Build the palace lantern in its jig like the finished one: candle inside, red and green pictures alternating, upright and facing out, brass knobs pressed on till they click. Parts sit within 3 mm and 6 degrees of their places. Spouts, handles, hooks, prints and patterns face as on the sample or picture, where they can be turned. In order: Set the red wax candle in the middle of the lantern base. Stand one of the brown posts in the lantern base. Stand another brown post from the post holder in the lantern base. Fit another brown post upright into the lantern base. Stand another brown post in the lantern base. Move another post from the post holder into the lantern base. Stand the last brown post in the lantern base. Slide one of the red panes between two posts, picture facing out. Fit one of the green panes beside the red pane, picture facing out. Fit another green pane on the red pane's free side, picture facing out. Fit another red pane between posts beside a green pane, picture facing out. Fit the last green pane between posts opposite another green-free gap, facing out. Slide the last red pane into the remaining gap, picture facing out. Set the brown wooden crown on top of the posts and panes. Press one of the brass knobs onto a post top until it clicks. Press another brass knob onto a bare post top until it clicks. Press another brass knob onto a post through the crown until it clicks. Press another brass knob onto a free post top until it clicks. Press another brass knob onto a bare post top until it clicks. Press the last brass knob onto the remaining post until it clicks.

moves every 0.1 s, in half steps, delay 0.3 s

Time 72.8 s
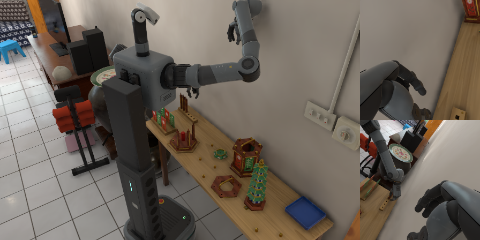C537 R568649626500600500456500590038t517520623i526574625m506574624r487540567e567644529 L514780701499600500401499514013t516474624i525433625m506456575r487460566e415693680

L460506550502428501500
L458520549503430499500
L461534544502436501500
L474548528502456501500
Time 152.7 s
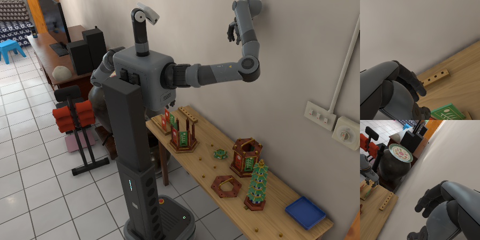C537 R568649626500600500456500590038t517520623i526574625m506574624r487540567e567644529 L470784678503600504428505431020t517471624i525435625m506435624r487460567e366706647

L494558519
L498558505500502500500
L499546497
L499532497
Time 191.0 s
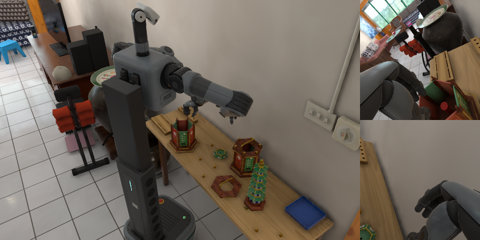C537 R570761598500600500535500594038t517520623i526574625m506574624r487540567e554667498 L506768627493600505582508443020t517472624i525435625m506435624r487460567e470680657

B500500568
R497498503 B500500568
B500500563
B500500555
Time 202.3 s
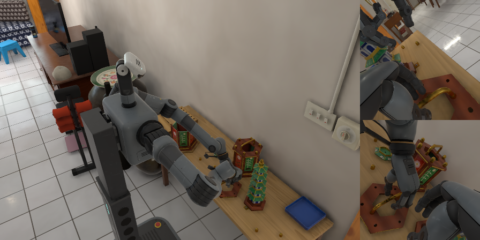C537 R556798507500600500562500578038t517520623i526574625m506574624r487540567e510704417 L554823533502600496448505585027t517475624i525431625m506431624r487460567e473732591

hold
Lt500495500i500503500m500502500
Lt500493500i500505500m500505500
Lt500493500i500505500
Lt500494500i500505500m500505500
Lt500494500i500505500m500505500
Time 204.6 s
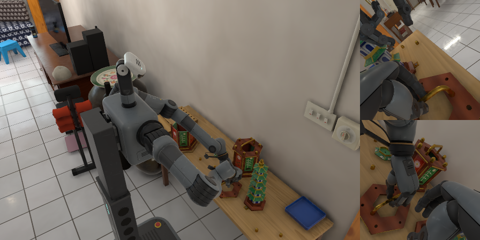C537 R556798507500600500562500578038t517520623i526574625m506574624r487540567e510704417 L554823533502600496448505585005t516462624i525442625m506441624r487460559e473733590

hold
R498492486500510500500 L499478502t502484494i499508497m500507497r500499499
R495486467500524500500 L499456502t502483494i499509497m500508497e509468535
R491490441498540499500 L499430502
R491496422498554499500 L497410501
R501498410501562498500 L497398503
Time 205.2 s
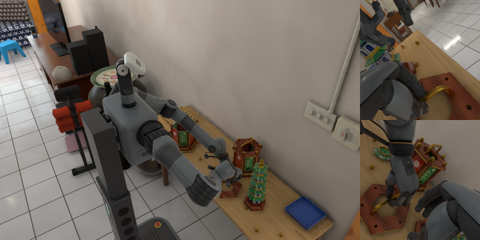C537 R557798506500600500564500576038t517520623i526574625m506574624r487540567e510703416 L554822533502600496448505585005t516462624i525441625m506441624r486458557e473732592

R513500412501564498500 L498396505e505436548
R527500416499566497500e479488488 L496396509e502436545
R540500421499564497500e487500494 L493396515e496436544
R554500428499564497500e493516497 L488396521
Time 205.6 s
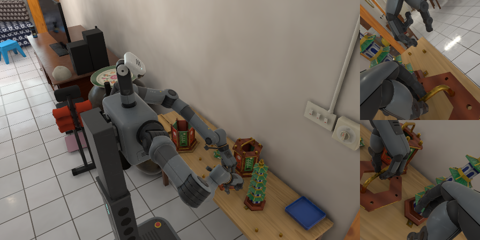C537 R556796490501600500588499548038t517520623i526574625m506574624r487540567e501698411 L554804533503600496448505585004t516462624i525441625m506441625r486457556e475721602

R564500435499564497500e501538503 L481398529
R573500445499564497500e511554509 L470408548
R576500453499562497500e516562514 L459422567
R563500467499550497500e517558516 L445454587
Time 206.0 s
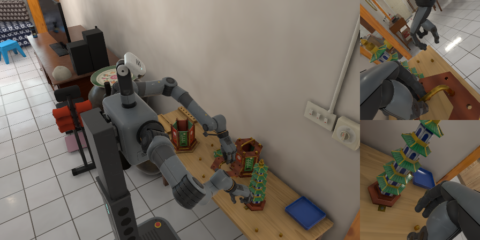C537 R564796473503600499600497501038t517520623i526574625m506574624r487540567e498697409 L553781536503600496448505585004t516462624i525441625m506441625r486457556e474706612

R544500480501536498500e515542516 L439482602
R522500490501518498500 L436498609
L437500610
L439500611
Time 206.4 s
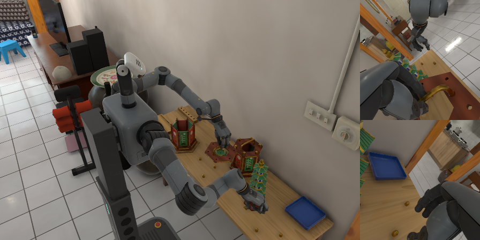C537 R579796462504600498591496459038t517520623i526574625m506574624r487540567e500708412 L544765549503600496448505585004t516462624i525441625m506441625r486457556e463696626

L444500611
L445502611e415488532
L448502615e421488519
L450500616e426492517
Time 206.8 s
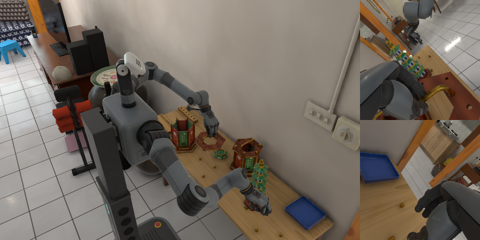C537 R582796461504600498588495452038t517520623i526574625m506574624r487540567e501711413 L531765573503600496448505585004t516462624i525441625m506441625r486457556e444695639

L449502618e432492511
L451502618e442490507
L454500617
L458500617502500501500
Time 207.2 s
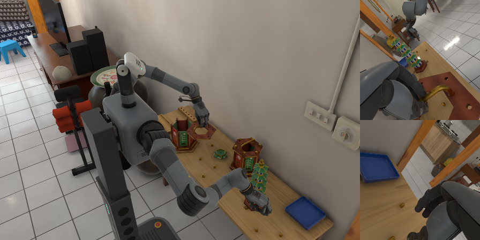C537 R582796461504600498588495452038t517520623i526574625m506574624r487540567e501711413 L520765597503600496448505585004t516462624i525441625m506441625r486457556e426693644

L461502616
L464504609
L469508598e493504501
L478512569500502500500e502504501
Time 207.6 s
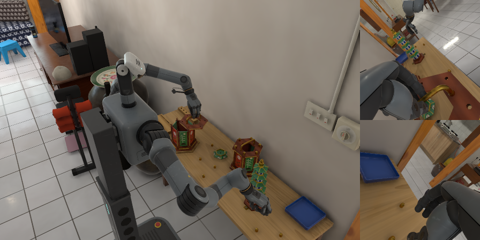C537 R581796461504600498588495452038t517520623i526574625m506574624r487540567e501711413 L510765622503600496448505585004t516462624i525441625m506441625r486457556e414692645

L488514541e504506500
L494508517e503502499
hold
Lt503484494m500509495
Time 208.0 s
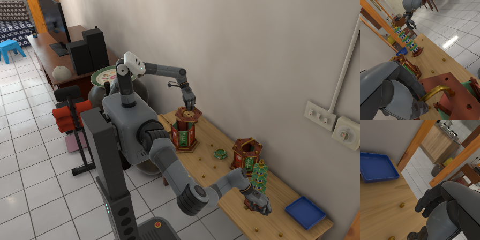C537 R581796461504600498588495452038t517520623i526574625m506574624r487540567e501711413 L503767643503600496448505586004t516462624i525441625m506441625r486457556e411692645

hold
L500500500
hold
Lm500507496
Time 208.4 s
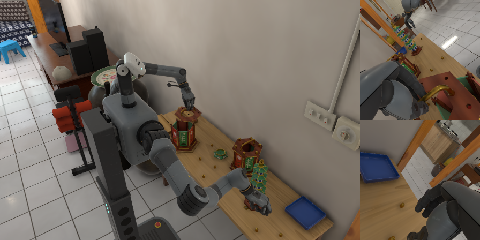C537 R582796461504600498588495452038t517520623i526574625m506574624r487540567e501711413 L502768645503600496449505586004t516462624i525441625m506442624r486457556e412693645

hold
hold
hold
hold
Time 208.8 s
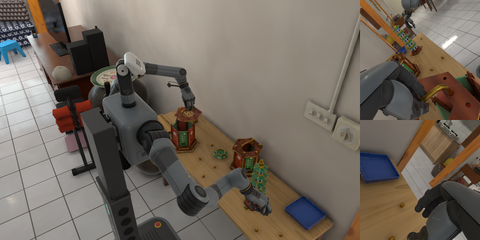C537 R582796461504600498588495452038t517520623i526574625m506574624r487540567e501711413 L503768645503600496449505586004t517462624i525441625m506442624r486457556e412693645

hold
L498498499
hold
hold
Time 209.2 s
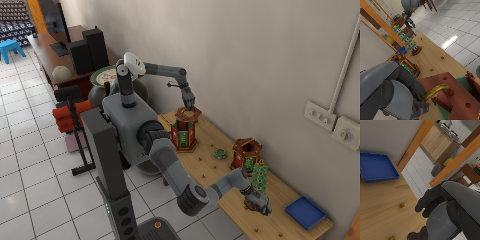C537 R582796461504600498588495452038t517520623i526574625m506574624r487540567e501711413 L503768645503600496449505586004t517462624i525441625m506442623r486457556e412693645

hold
L493504492
L484508482501502503500t501484494i499510496m500507497
L474514471501504503500
L465518465499506502500
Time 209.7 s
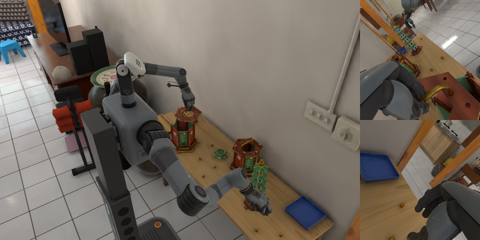C537 R582796461504600498588495452038t517520623i526574625m506574624r487540567e501711413 L502768645503600496449505586004t517462624i525441625m506442623r486457556e412693645

L464524464498506504500
L468524468
L480522480499502502500
L491516491
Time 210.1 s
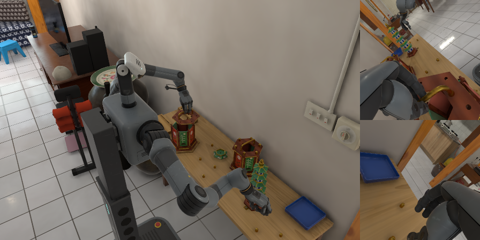C537 R582796461504600498588495452038t517520623i526574625m506574624r487540567e501711413 L497772639502600496451504587004t516462624i524442624m506442624r486457556e408692645

L499508497
hold
hold
hold
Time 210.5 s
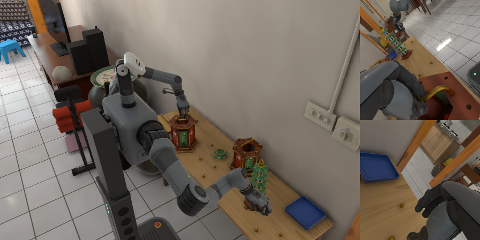C537 R581796461504600498588495452038t517520623i526574625m506574624r487540567e501711413 L493777635500600496453503588004t516462624i524442624m506442624r486457556e406693645

hold
L498500499503496499500
L499502497505492498500
L498508499504492500500
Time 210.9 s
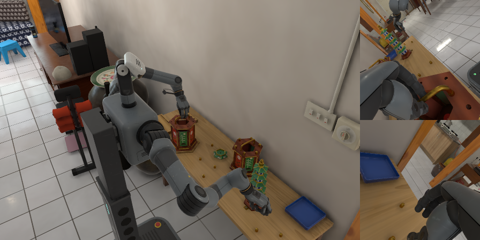C537 R582796461504600498588495452038t517520623i526574625m506574624r487540567e501711413 L493777635500600496453504588004t516462624i524442624m506442624r486457556e406693645

L498512499
L500510500
L500506500
hold
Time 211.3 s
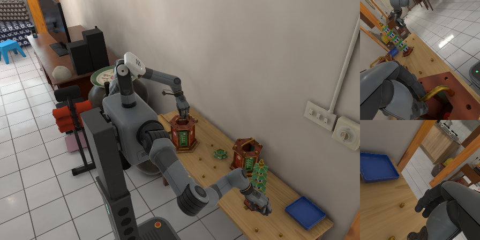C537 R582796461504600498588495452038t517520623i526574625m506574624r487540567e501711413 L493778635501600498450502586004t516462624i524442624m506442624r486457556e405693644

L500500500
hold
hold
L498502499
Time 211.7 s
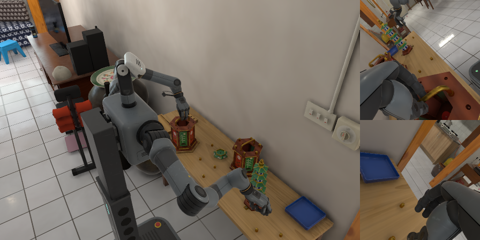C537 R582796461504600498588495452038t517520623i526574625m506574624r487540567e501711413 L493780635500600498449501586004t516462624i524442624m506442624r486457556e405694645

L498506499
L500510500
L501512498502500501500
L501510498
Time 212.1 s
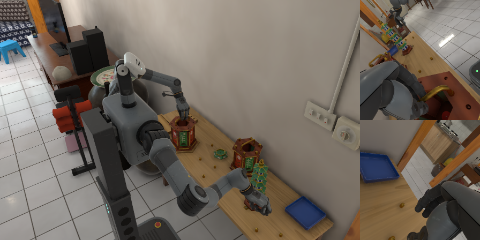C537 R582796461504600498588495452038t517520623i526574625m506574624r487540567e501711413 L493780635500600499449501586004t516462624i524442624m506442624r486457556e405694645

L499508497
hold
hold
hold
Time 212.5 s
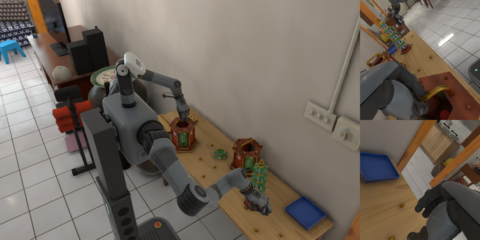C537 R582796461504600498588495452038t517520623i526574625m506574624r487540567e501711413 L493783635500600499449501586004t516462624i524442624m506442624r486457556e406695645

L499500502t502488496i499507498m500505498
Lt501496499i500502499m500502499
Lt500501500i500499500m500499500
L500500500t500501500i500499500m500499500
Lt500502500i500499500m500498500
L500496500t500502500i500498500m500498500
L500480500t500507500i501494500m500495500r500501502
L504464500500494500500t500510500i501491500m500492500r500501505
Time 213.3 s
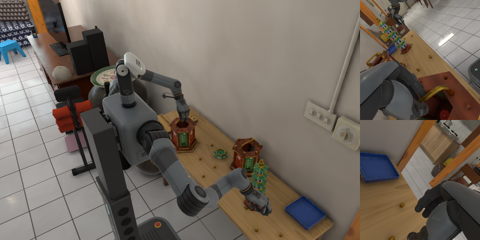C537 R582796461504600498588495452038t517520623i526574625m506574624r487540567e501711413 L493783635500600499449501586007t516464624i525441624m506441624r486457556e406695645

L527456494501472498500r500501505e488470497
L549456489503446499500i500497500m500497501r500501505e495464498
L560468488502434501500t501502500m500499501r500501505e496476498
L563480487501430498500r500501505e504488500
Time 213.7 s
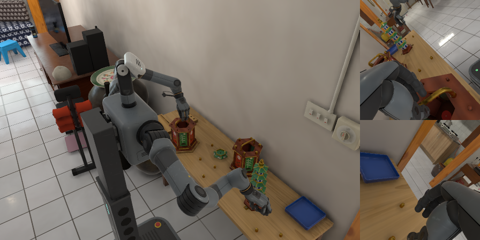C537 R582796461504600498588495452038t517520623i526574625m506574624r487540567e501711413 L493779635500600499447501585019t516470624i525435624m506435624r487458558e405693644

L560490488501434498500e513492501
L554496487501440498500e514504502
L553498484502442496500e516532503
Re500500500 L556500483502440496500e516564503
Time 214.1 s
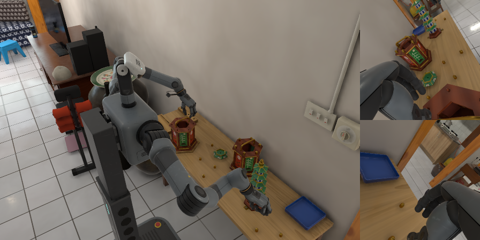C537 R582796461504600498588495452038t517520623i526574625m506574624r487540567e501711413 L505772632500600501415499553027t517475624i525432624m506432625r487459565e404688644

L559506485502434496500e526580501
L562516489502430496500e546582496
L565530488502430495500e562586489
L567550488502430495500e575588479
